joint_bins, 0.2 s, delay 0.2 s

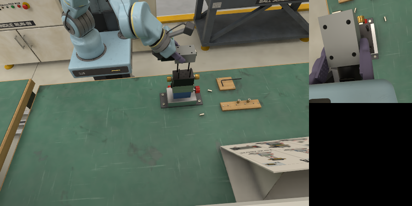R joints -52 23 -17 104 49 51 70, 427 424 240, 0 66 -75, 100 0 0, 46. Torso joints 473. Base. Camera 873 330 654, -56 -1 -83, 6 100 -5

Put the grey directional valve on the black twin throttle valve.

130 131 129 128 131 127 124 127 128 128 128 128
